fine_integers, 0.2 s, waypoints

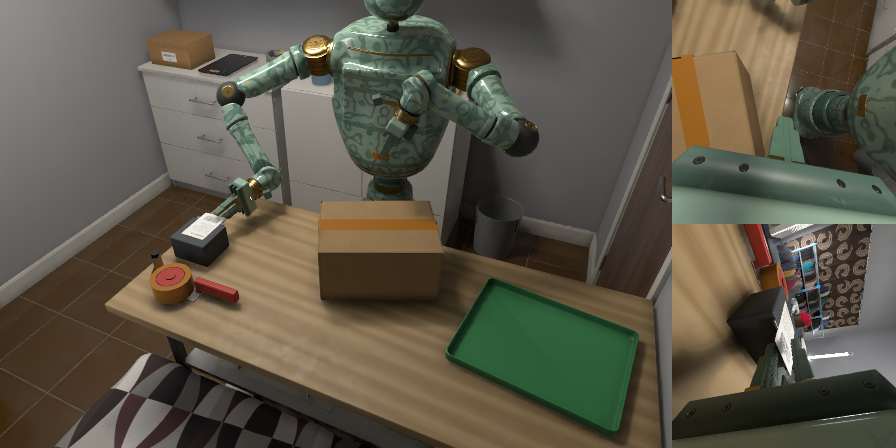R 541 -388 79, 93 -33 -18, 16 -8 98, 20. L 371 68 282, -4 -42 -91, -100 8 0, 0. Base. Camera 1528 365 919, -75 -29 -60, -34 94 -2
54146,-38817,7935,15135,10466,8934,2034,37078,6838,28209,18939,-20492,4126,0,0,0,0

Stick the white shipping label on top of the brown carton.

54198,-38826,7980,15150,10469,8927,34,37089,6836,28207,18939,-20493,4125,27,16,6,-1
